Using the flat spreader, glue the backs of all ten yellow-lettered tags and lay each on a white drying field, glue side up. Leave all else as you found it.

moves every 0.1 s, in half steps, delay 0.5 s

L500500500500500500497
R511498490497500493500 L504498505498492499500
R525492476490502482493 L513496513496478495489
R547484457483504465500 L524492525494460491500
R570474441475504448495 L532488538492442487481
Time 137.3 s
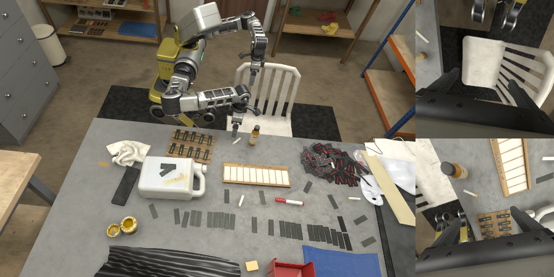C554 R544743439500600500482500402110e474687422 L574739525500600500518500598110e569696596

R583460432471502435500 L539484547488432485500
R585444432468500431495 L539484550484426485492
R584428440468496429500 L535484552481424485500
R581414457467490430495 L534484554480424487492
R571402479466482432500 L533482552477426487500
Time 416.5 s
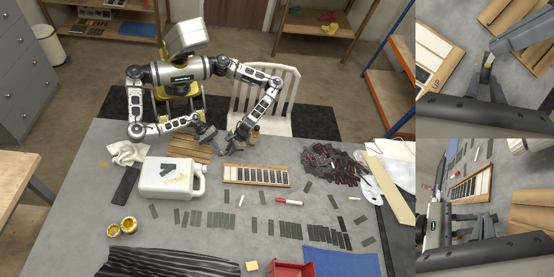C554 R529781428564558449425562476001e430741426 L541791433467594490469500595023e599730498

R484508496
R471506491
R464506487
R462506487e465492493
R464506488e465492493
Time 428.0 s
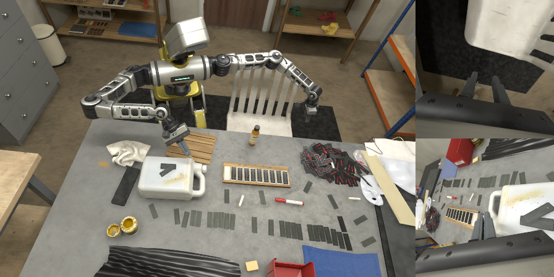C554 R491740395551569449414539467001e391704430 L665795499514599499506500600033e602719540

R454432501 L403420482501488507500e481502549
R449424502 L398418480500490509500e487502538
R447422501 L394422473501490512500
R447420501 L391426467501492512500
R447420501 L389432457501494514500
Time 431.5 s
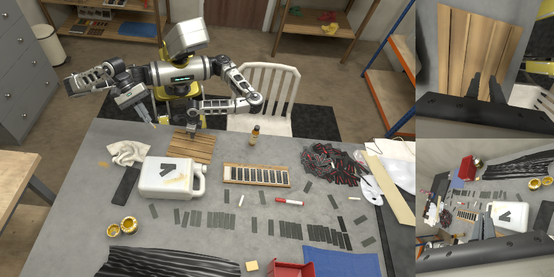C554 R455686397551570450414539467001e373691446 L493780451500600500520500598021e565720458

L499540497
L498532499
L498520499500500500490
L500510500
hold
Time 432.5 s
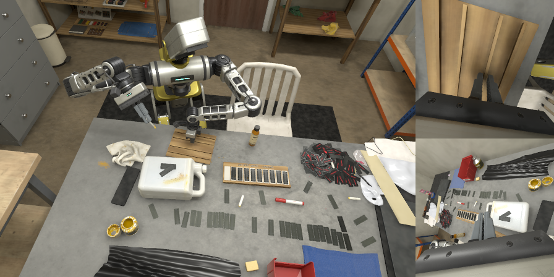C554 R455686397551570450414539467001e373691446 L493790450500600500520500598011e564726458

L495500522500480500500e495496497
L492500528500472500500
L491500529500468500500
L490500527500468500500
L491500520500466500500
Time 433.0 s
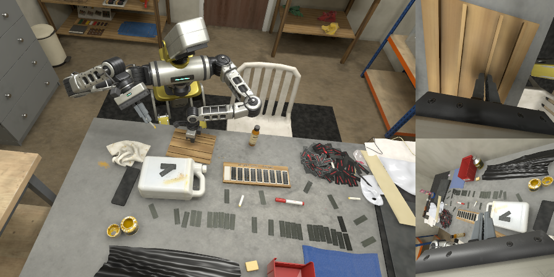C554 R455686397551570450414539467001e373691446 L493791450500600500520500598006e564726458

L491500509500462500500
L491500500500460500500
L491500495500460500500
L491500495500460500500
L490500497500458500500
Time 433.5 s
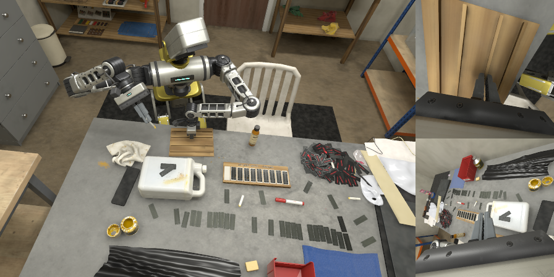C554 R455686397551570450414539467001e373691446 L491791457500600500495500600006e563727457

L490500497500458500500
L491500495500460500500
L491500495500460500500
L490500497500460500500
L490500497500460500500
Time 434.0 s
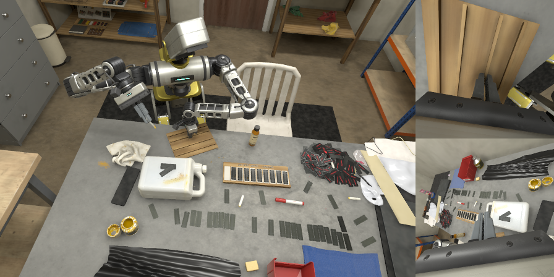C554 R455686397551570450414539467001e373691446 L489791458500600500462500593006e560729456

L491500495500458500500
L493500496500458500500
L493500496500460500500
L492500498500460500500
L492500498500460500500
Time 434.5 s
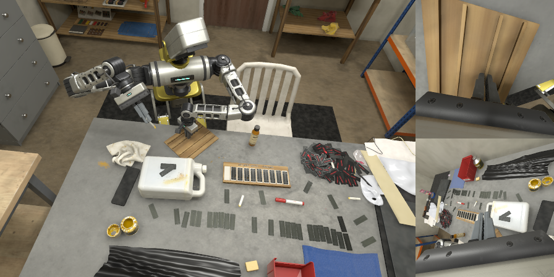C554 R455686397551570450414539467001e373691446 L486791457500600500430500571006e558731455

L493500496502460501500
L495500497502464501500
L496500498500470500500
L498500499501484498500
L498500499
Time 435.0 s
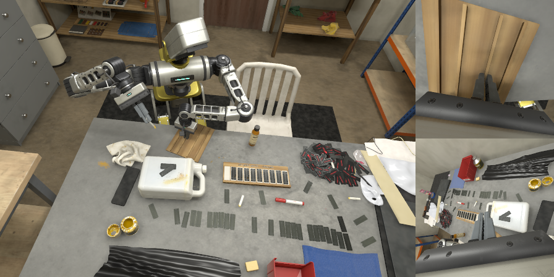C554 R455686397551570450414539467001e373691446 L484791456500600500406500535006e556733455

L500500500500500500500
hold
L500500500500500500512
hold
hold
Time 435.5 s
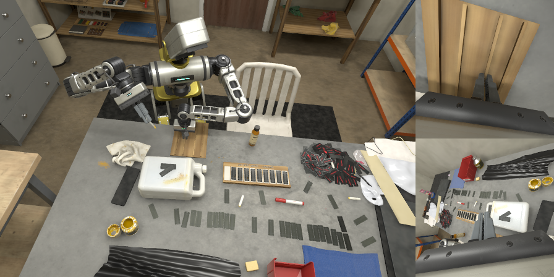C554 R455686397551570450414539467001e373691446 L482791455500600500400500507006e554735455

hold
hold
hold
L500496500
L500480500
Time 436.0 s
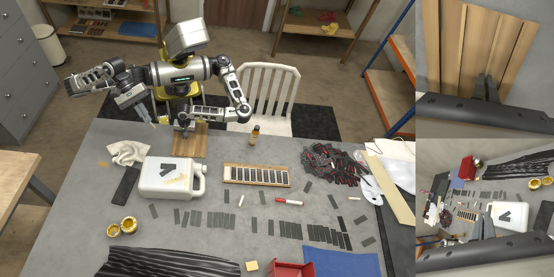C554 R455686397551570450414539467001e373691446 L482791455500600500400500507006e554735455

L500462500500500500506
L498440490495508502500
L497424476485516503503
L496416461477526506500
L494418452471534507500
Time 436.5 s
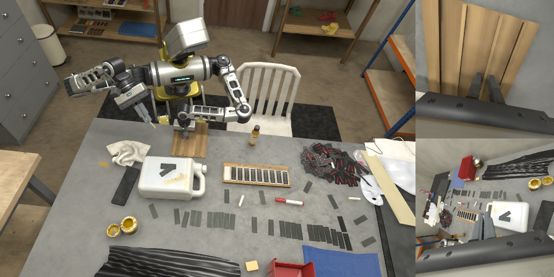C554 R455686397551570450414539467001e373691446 L482790455500600500400500507018e554735455

L493436458472532506500
L495456470480522503500
L497478485490510502500
L498494495
hold
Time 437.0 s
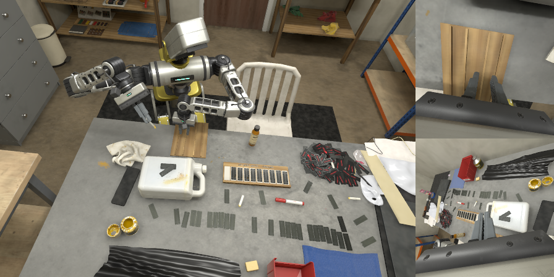C554 R455686397551570449414539467001e373691446 L482773450497599490402499518027e555725453

L500500500500500500500
hold
B494500502
B484500505
B472500509
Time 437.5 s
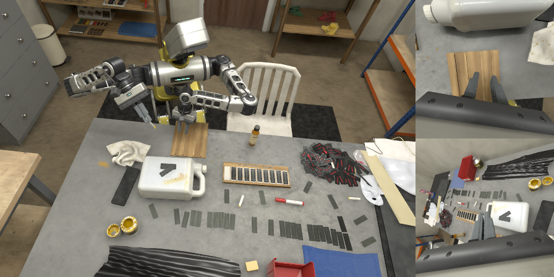C554 R455686397551570450414539467001e373691446 L480763444491597476406500535027e557719454

B461500512
B452499515
B445499518
B439499519
B436499520
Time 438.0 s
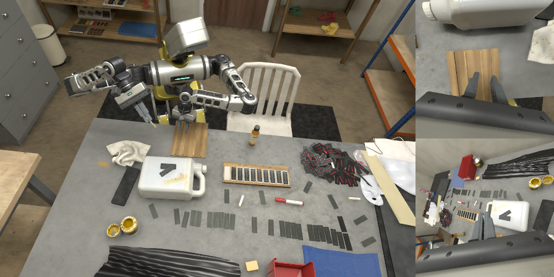C554 R455686399551570450414539466001e373691448 L480763446491597476406500534027e557719457

B435499521
B436498521
B439498520
B444499518
B451500515
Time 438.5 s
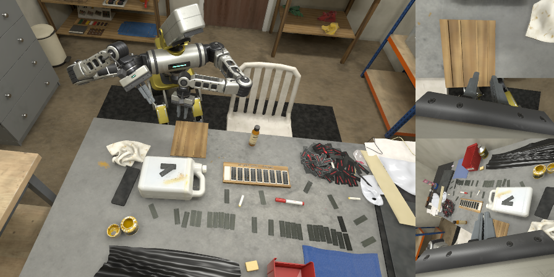C554 R455686424554570453416539461001e371691468 L478763473493597475404500529027e553719488

B459500513
B469500510
B481500506
B492500502
B494500494
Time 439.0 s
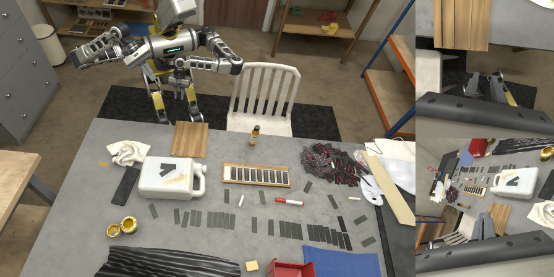C554 R453686457558570457420539455001e365691494 L471763507495597475402500521027e546719527

B488500482
B478500468
R496498502 B468501454
B460502443
R496498502 L497498501 B455503436
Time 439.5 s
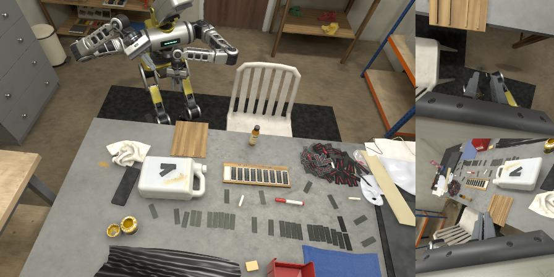C554 R451686470559570459421539452001e362691505 L468763521495597475402500518027e542719544

L497498501500502500500 B451503431
B450503428
B451503428
B453503431
B457503437
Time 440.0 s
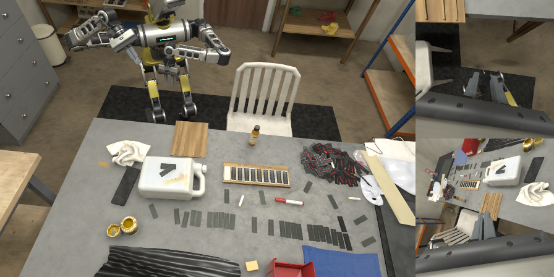C554 R429686483553570452415539464001e346691529 L453763531492597476405500532027e529719544

B463502446
L502502498 B471501458
B480501470
R503502496 B490501484
R504502497 L502500498500498500500
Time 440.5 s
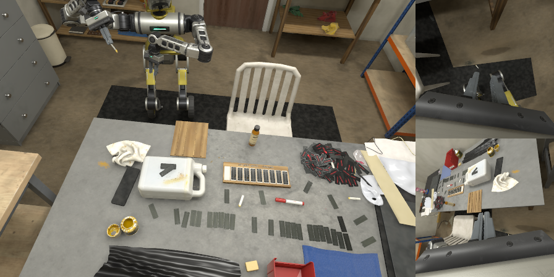C554 R395686514540570440409539485001e324692584 L430763554486597479416500554027e504719549

R502502496
hold
hold
hold
hold
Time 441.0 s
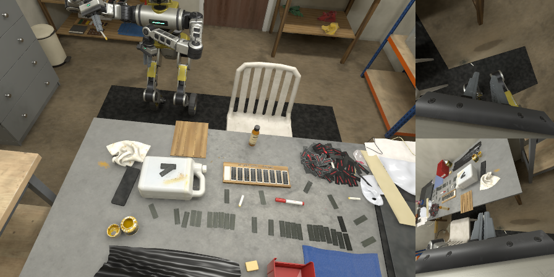C554 R377686539529569434408539500001e319692616 L418763574483597481426500568027e493719555

hold
L496502504504500502500
L487504509511502507500
L478504516517504514500
L470502521522504521500
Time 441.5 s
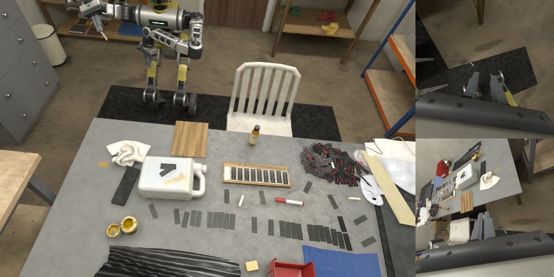C554 R377686539529570434408539500001e319691615 L418763573483597481426500567027e493719555

L459500524529504525500e518536502
L453494525535506532500e524544505
L447486522538504540500e525552509
L444476514539500547500e527558513
L442466500540494553500e530562517
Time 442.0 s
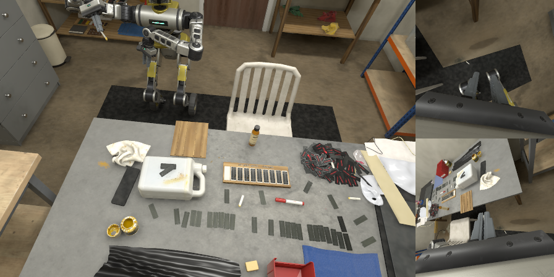C554 R377686539529570434408539501001e319691615 L415763575477597488427491568027e494722555

L443456484540488557500e536568522
L452450460538482561500e537570528
L465446434535474564500e540574537
L480450405533464564500e543572543
L501460379529454562500e545566547
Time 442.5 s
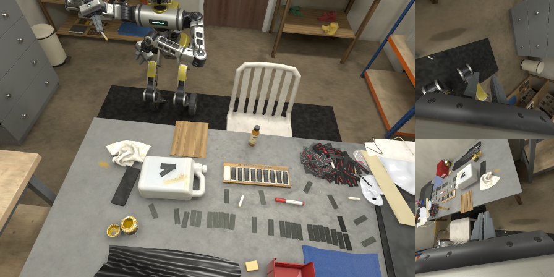C554 R377686539529570434408539501001e319691615 L402760581447583519439448560027e499734557

L528476358524444557500e546562553
L556496343521436551500e546560559
L585518336517430544500e545552561
L613542338514424534500
L636562348511422523500
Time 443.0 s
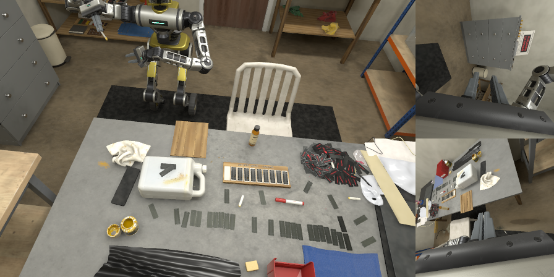C554 R377686539529570434408539500001e319691615 L391747567408531523475407525027e509753565

L654578366510422515500e537534565
L665590388511424507500e538524561
L673596413510426501500e536516554
L670594436509432495500e532512552
L662586458509440491500
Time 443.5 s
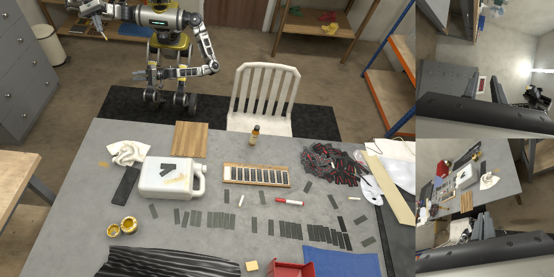C554 R377686539529570434408539500001e319691615 L409748525407488465511401505027e521767581

L650578476509446489500
L630566490507454489500
L609552500507462489500
L582538503505470491500
L556526504505480494500
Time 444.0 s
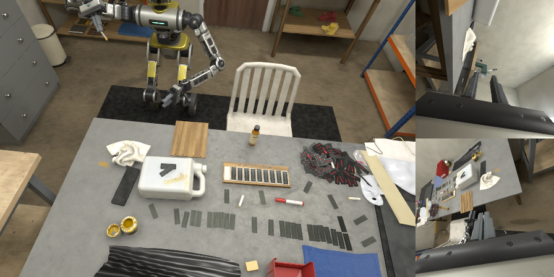C554 R377686539529570434408539500001e319691615 L450770499447488416514401505027e531774597

L530514503502490496500
L510506501
L500502500
hold
hold
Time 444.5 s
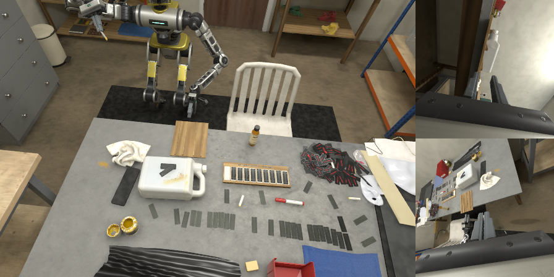C554 R377686539529570434408539500001e319691615 L488789495489499401501400501027e536774606

hold
L498500496
L498502478
L497504455500500502496
L496504445
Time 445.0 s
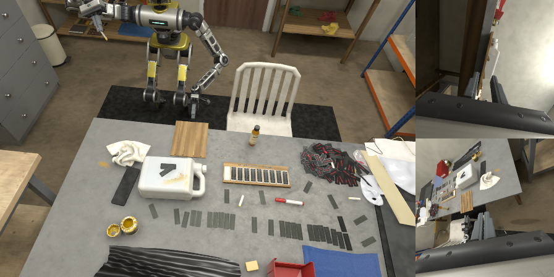C554 R377686539529570434408539501001e319691615 L492791495493500400500400500027e537774607

L496504445500500500495
L497502451
L498500462
L498500480
hold
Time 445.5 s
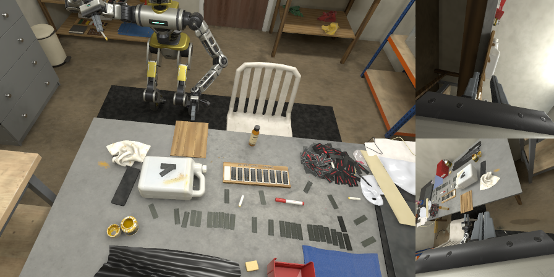C554 R377686539529570434408539501001e319691615 L491791490493500400500400500025e534775604

hold
L500500500500498500490
hold
hold
hold
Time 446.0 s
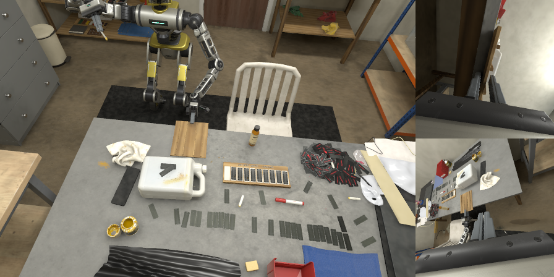C554 R377686539529570434408539501001e319691615 L491791479493500400500400500020e527776596

L500500500500500500491
hold
hold
hold
L500494502
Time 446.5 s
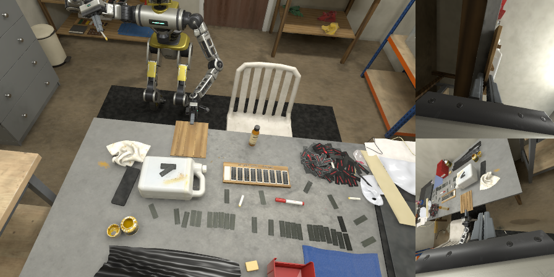C554 R377686539529570434408539501001e319691615 L491792479494500400500400500009e527776596

L499486506
L501478506
L501472506
L501472508
L501472508
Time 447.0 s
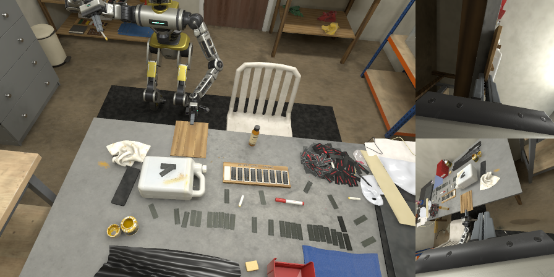C554 R377686539529570434408539501001e319691615 L491792479494500400500400500006e527776596

L499480506
hold
L500496500
hold
hold
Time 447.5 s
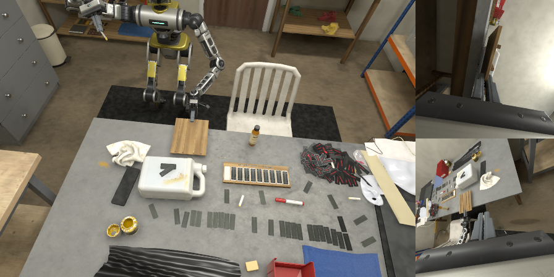C554 R377686539529570434408539501001e319691615 L491787481494501400500400499006e530774597

hold
hold
hold
hold
B497500500
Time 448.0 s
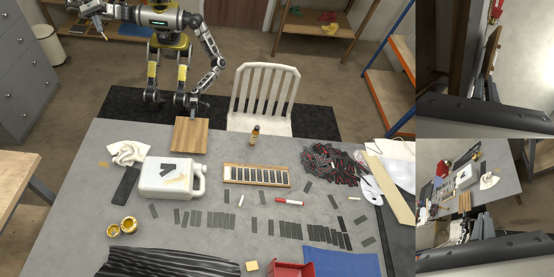C554 R377686539529570434408539501001e319691615 L491784481494501400500400499006e532773597

B488500500
B475500500
B462500501
B451500501
B444500500
